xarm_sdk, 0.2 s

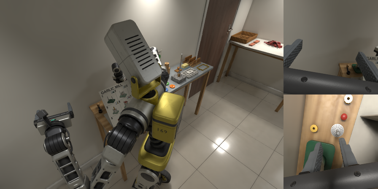R 430 -392 149, -1 -27 -96, -100 5 0, 34. L 396 219 439, 78 -62 -7, -62 -78 -8, 110. Base. Camera -168 489 898, 33 -70 -63, -91 -41 -3
right.set_servo_cartesian([429.5, -392.1, 149.4, -179.8, -15.4, -93.0])
right.set_gripper_position(263)
left.set_servo_cartesian([395.7, 218.8, 439.0, -129.8, -83.8, -88.5])
left.set_gripper_position(850)
base.move(0.0, 0.0, 0.0)

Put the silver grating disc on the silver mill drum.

right.set_servo_cartesian([413.5, -407.4, 137.4, -180.0, -15.9, -96.5])
left.set_servo_cartesian([395.9, 218.8, 438.9, -130.0, -83.8, -88.2])
